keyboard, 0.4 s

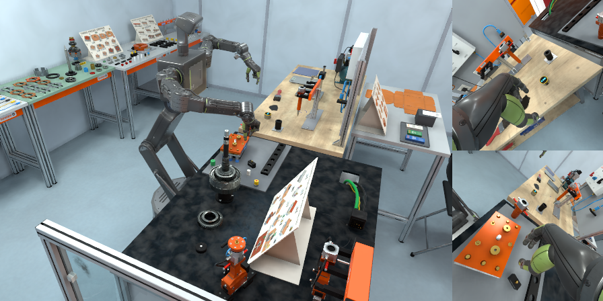R 132 832 1447, -3 100 0, 40 1 92, 31, tips 15 24 125, 24 70 125, 6 70 125, -10 40 66, -21 39 59. L 200 767 2071, 0 100 0, -84 0 54, 34, tips 15 -13 124, 15 -80 125, 6 -43 74, -10 -40 66, -21 -39 60. Base. Camera 1834, 2 54 84, 100 -3 0

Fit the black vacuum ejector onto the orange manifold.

R> d26 f46 s60 k1 e22 l1
